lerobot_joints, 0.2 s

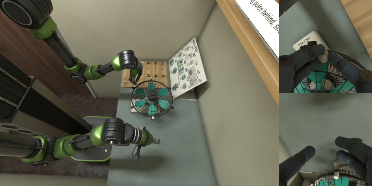R joints -11 -3 125 -14 -65 -158, 544 -159 236, 34 7 -94, -93 18 -32, 30, tips 0 -24 146, 12 23 147, -12 23 147. L joints -6 1 122 -29 -100 -135, 461 224 201, -6 -7 -100, 63 77 -9, 4, tips 0 11 146, 12 -9 147, -12 -11 147. Torso joints 708. Base. Camera 498 -269 877, -1 51 -86, 100 3 0
{"right_j1.pos": -10.6, "right_j2.pos": -3.2, "right_j3.pos": 125.3, "right_j4.pos": -14.2, "right_j5.pos": -64.5, "right_j6.pos": -157.9, "right_grip.pos": 24, "right_thumb_x.pos": 0.0, "right_thumb_y.pos": -24.2, "right_thumb_z.pos": 145.9, "right_index_x.pos": 11.5, "right_index_y.pos": 22.6, "right_index_z.pos": 146.9, "right_middle_x.pos": -11.5, "right_middle_y.pos": 23.3, "right_middle_z.pos": 147.1, "left_j1.pos": -5.9, "left_j2.pos": 0.6, "left_j3.pos": 122.5, "left_j4.pos": -28.9, "left_j5.pos": -100.4, "left_j6.pos": -134.8, "left_grip.pos": 3, "left_thumb_x.pos": 0.0, "left_thumb_y.pos": 11.0, "left_thumb_z.pos": 145.6, "left_index_x.pos": 11.5, "left_index_y.pos": -9.2, "left_index_z.pos": 146.9, "left_middle_x.pos": -11.5, "left_middle_y.pos": -10.8, "left_middle_z.pos": 146.8, "t1.pos": 708.3, "forward.pos": 0.0, "left.pos": 0.0, "turn_left.pos": 0.0}

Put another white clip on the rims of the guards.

{"right_j1.pos": -10.6, "right_j2.pos": -3.2, "right_j3.pos": 125.3, "right_j4.pos": -14.2, "right_j5.pos": -64.5, "right_j6.pos": -157.9, "right_grip.pos": 24, "right_thumb_x.pos": 0.0, "right_thumb_y.pos": -24.1, "right_thumb_z.pos": 145.9, "right_index_x.pos": 11.5, "right_index_y.pos": 22.7, "right_index_z.pos": 146.8, "right_middle_x.pos": -11.5, "right_middle_y.pos": 23.4, "right_middle_z.pos": 147.1, "left_j1.pos": -10.1, "left_j2.pos": -0.4, "left_j3.pos": 125.2, "left_j4.pos": -27.6, "left_j5.pos": -100.8, "left_j6.pos": -137.7, "left_grip.pos": 0, "left_thumb_x.pos": 0.0, "left_thumb_y.pos": 7.0, "left_thumb_z.pos": 143.7, "left_index_x.pos": 11.5, "left_index_y.pos": -6.4, "left_index_z.pos": 146.2, "left_middle_x.pos": -11.5, "left_middle_y.pos": -7.8, "left_middle_z.pos": 145.9, "t1.pos": 708.3, "forward.pos": 0.0, "left.pos": -0.1, "turn_left.pos": 0.0}
